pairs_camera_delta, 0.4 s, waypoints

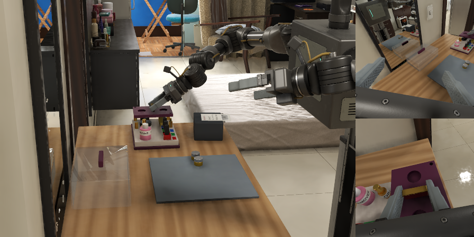R -101 -50 1978, -82 57 8, -14 -33 93, 43. L 160 -64 1150, -81 12 58, 59 11 80, 110. Base. Camera 1577, 1 -94 -34

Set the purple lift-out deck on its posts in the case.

R: position x=+1 y=+12 z=+4 grip=-10 | L: position x=+0 y=+0 z=+0 | base forward=+0 left=+0 turn_left=+0.0
